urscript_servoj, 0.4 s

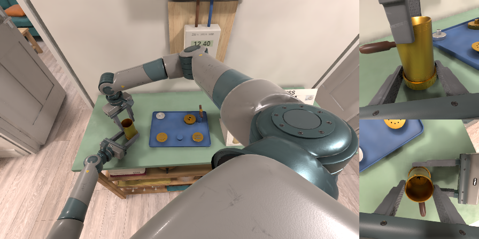R joints 73 33 -92 86 -104 77 -133, 650 -194 952, 0 0 -100, -14 99 0, 62. L joints 30 1 -49 56 -79 30 -86, 651 -197 857, 33 -89 -31, -94 -34 0, 71. Torso joints 892. Base. Head -44 52. Camera 112 -54 1610, 44 -43 -79, -69 -72 0
servoj([1.2701, 0.5686, -1.6114, 1.4993, -1.8185, 1.3507, -2.3189]) # right
rq_move(132) # right
servoj([0.5288, 0.0255, -0.8629, 0.9695, -1.3756, 0.5248, -1.4980]) # left
rq_move(114) # left
set_torso([0.892])
set_base([0.000, 0.000, 0.0000])
set_head([-0.7668, 0.9064])

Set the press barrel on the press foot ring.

servoj([1.2302, 0.5719, -1.5491, 1.5029, -1.8560, 1.3840, -1.6075]) # right
rq_move(152) # right
rq_move(134) # left
